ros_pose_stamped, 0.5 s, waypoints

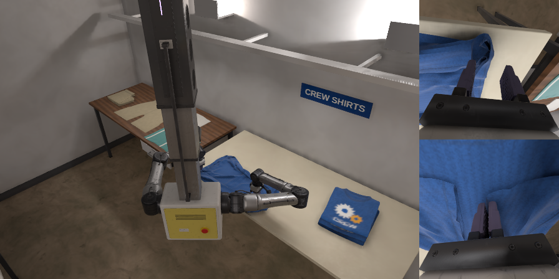R 378 -373 34, -3 2 -100, -82 57 3, 4. L 657 52 66, 18 16 -97, 70 67 24, 44. Base. Camera -1154 -232 1529, 83 8 -55, 5 -100 -7
right_pose: {position: {x: 0.3784, y: -0.3727, z: 0.0342}, orientation: {x: 0.465, y: -0.885, z: -0.014, w: 0.009}}
right_gripper: {position: 0.0045}
left_pose: {position: {x: 0.6569, y: 0.0521, z: 0.0664}, orientation: {x: 0.389, y: 0.913, z: 0.110, w: 0.049}}
left_gripper: {position: 0.0438}
base: {forward: 0.0000, left: 0.0000, turn_left: 0.000}

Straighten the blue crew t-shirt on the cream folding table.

right_pose: {position: {x: 0.3812, y: -0.3760, z: 0.0445}, orientation: {x: 0.465, y: -0.885, z: -0.013, w: 0.008}}
right_gripper: {position: 0.0000}
